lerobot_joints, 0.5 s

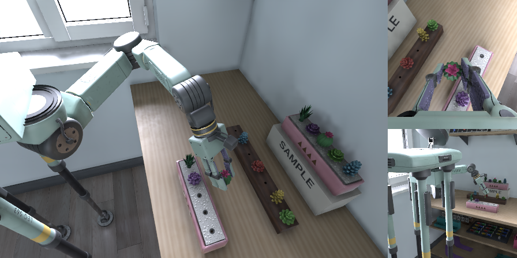R joints -50 98 73 128 83 67 -19, 634 -209 911, 26 -48 -84, -89 -46 -1, 38. Torso joints 574. Base. Camera 447 -439 1423, 24 61 -75, 95 -32 4
{"j1.pos": -50.4, "j2.pos": 98.2, "j3.pos": 72.5, "j4.pos": 128.1, "j5.pos": 83.3, "j6.pos": 67.4, "j7.pos": -18.7, "grip.pos": 31, "t1.pos": 574.4, "forward.pos": 0.0, "left.pos": 0.0, "turn_left.pos": 0.0}

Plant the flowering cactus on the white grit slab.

{"j1.pos": -54.4, "j2.pos": 98.4, "j3.pos": 70.8, "j4.pos": 139.3, "j5.pos": 84.1, "j6.pos": 66.4, "j7.pos": -26.9, "grip.pos": 28, "t1.pos": 574.4, "forward.pos": -0.2, "left.pos": 0.1, "turn_left.pos": 0.0}
